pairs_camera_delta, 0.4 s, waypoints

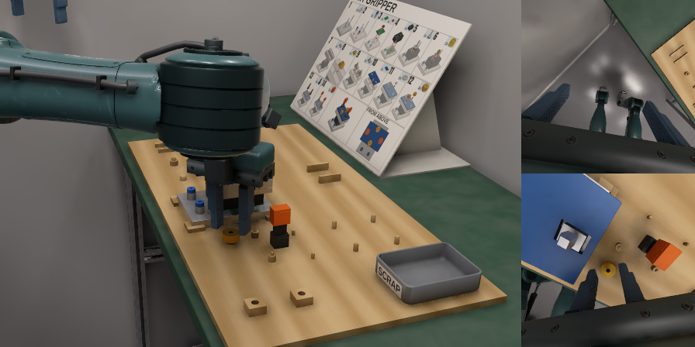R -42 68 948, -1 91 40, 90 18 -39, 32. L -405 -295 1236, -1 92 40, 82 24 -52, 110. Base. Camera 484, 1 -92 -40

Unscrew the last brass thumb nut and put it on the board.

R: position x=-2 y=-72 z=-17 rotation rx=-0.3 ry=+15.3 rz=+6.7 grip=+4 | L: position x=+0 y=+0 z=+0 | base forward=+0 left=+0 turn_left=+0.0
